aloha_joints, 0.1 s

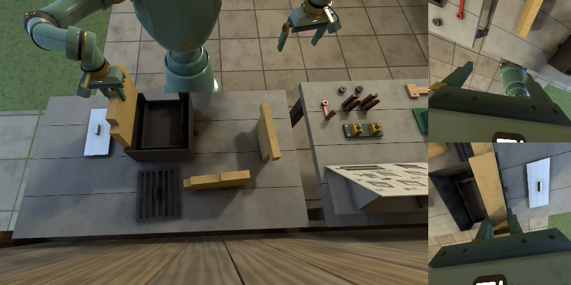R joints 113 47 -78 91 -137 135 5, 560 -276 1028, 7 -1 -100, -17 -98 -1, 30. L joints 135 52 -98 83 162 -141 87, 531 350 1100, 0 0 -100, 0 -100 0, 110. Torso joints 219. Base. Camera 1010 -40 1645, -34 8 -94, 21 98 0
[2.361, 0.913, -1.710, 1.451, 2.827, -2.456, 1.518, 1.00, 1.966, 0.817, -1.354, 1.590, -2.386, 2.353, 0.086, 0.27, 0.219, 0.000, 0.000, 0.000]

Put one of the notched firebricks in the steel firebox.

[2.361, 0.915, -1.710, 1.453, 2.827, -2.455, 1.518, 1.00, 1.965, 0.814, -1.352, 1.589, -2.388, 2.350, 0.090, 0.18, 0.220, 0.000, 0.000, 0.000]
